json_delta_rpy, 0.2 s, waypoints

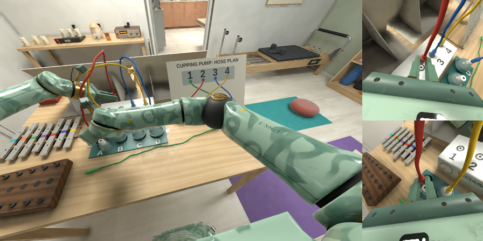R 536 246 132, 48 60 -64, 78 -63 -1, 13. L 720 193 151, 40 -67 -63, -86 -51 0, 13. Base. Camera 186 -17 511, 65 -15 -75, -22 -97 0

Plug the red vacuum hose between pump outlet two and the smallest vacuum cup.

{"right": {"position": {"x": -0.4, "y": 0.4, "z": -1.8}, "rotation": {"roll": -0.1, "pitch": -0.4, "yaw": 0.0}, "grip": 0.00}, "left": {"position": {"x": -0.5, "y": 0.4, "z": -0.7}, "grip": 0.00}}
